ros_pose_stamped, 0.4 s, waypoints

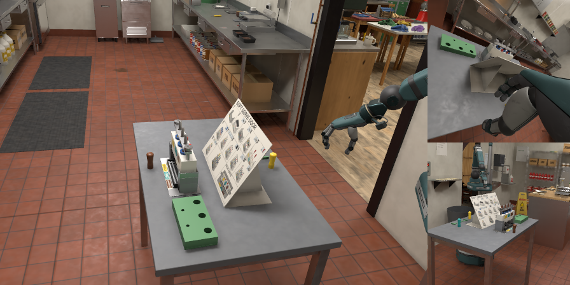R 119 469 1142, 0 1 -100, 16 99 1, 50, tips 15 14 124, 21 79 126, 4 80 125. Base. Camera -1018 558 1714, 84 25 -49, 33 -94 7
pose: {position: {x: 0.1193, y: 0.4687, z: 1.1423}, orientation: {x: 0.079, y: 0.997, z: 0.004, w: 0.000}}
gripper: {position: 0.0503}
thumb: {thumb_x: 0.0149, thumb_y: 0.0139, thumb_z: 0.1241}
index: {index_x: 0.0208, index_y: 0.0787, index_z: 0.1256}
middle: {middle_x: 0.0042, middle_y: 0.0798, middle_z: 0.1251}
base: {forward: 0.0000, left: 0.0000, turn_left: 0.000}

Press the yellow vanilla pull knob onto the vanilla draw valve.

pose: {position: {x: 0.2074, y: 0.5522, z: 1.0836}, orientation: {x: 0.145, y: 0.989, z: 0.005, w: 0.000}}
gripper: {position: 0.0506}
thumb: {thumb_x: 0.0150, thumb_y: 0.0140, thumb_z: 0.1239}
index: {index_x: 0.0208, index_y: 0.0788, index_z: 0.1257}
middle: {middle_x: 0.0043, middle_y: 0.0799, middle_z: 0.1251}
base: {forward: 0.0001, left: 0.0000, turn_left: 0.000}
